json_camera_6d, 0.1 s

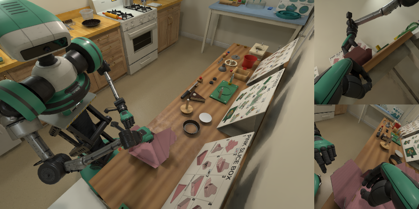R -82 186 817, -10 61 79, 63 -57 52, 6, tips 16 35 123, 21 56 124, 4 58 125, -12 60 122, -28 62 109. L -178 171 972, 32 95 5, -29 5 96, 0, tips 16 -41 123, 20 -52 124, 6 -44 71, -10 -40 63, -21 -39 56. Base. Camera 1658, -2 -69 -72
{"right": {"position": [-0.082, 0.186, 0.817], "rotation": [-0.768, -0.552, 0.325, 0.632, -0.571, 0.525], "gripper": 0.006, "thumb": [0.016, 0.035, 0.123], "index": [0.021, 0.056, 0.124], "middle": [0.004, 0.058, 0.125], "ring": [-0.012, 0.060, 0.122], "little": [-0.028, 0.062, 0.109]}, "left": {"position": [-0.178, 0.171, 0.972], "rotation": [-0.901, 0.322, -0.289, -0.289, 0.051, 0.956], "gripper": 0.000, "thumb": [0.016, -0.041, 0.123], "index": [0.020, -0.052, 0.124], "middle": [0.006, -0.044, 0.071], "ring": [-0.010, -0.040, 0.063], "little": [-0.021, -0.039, 0.056]}, "base": [0.000, 0.000, 0.000]}

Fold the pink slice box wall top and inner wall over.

{"right": {"position": [-0.087, 0.193, 0.830], "rotation": [-0.768, -0.551, 0.325, 0.632, -0.571, 0.524], "gripper": 0.000, "thumb": [0.017, 0.049, 0.119], "index": [0.021, 0.050, 0.122], "middle": [0.004, 0.054, 0.124], "ring": [-0.012, 0.060, 0.122], "little": [-0.028, 0.062, 0.109]}, "left": {"position": [-0.178, 0.171, 0.972], "rotation": [-0.901, 0.322, -0.289, -0.289, 0.051, 0.956], "gripper": 0.000, "thumb": [0.015, -0.037, 0.124], "index": [0.015, -0.057, 0.126], "middle": [0.006, -0.044, 0.074], "ring": [-0.010, -0.041, 0.065], "little": [-0.021, -0.039, 0.059]}, "base": [0.000, 0.000, 0.000]}
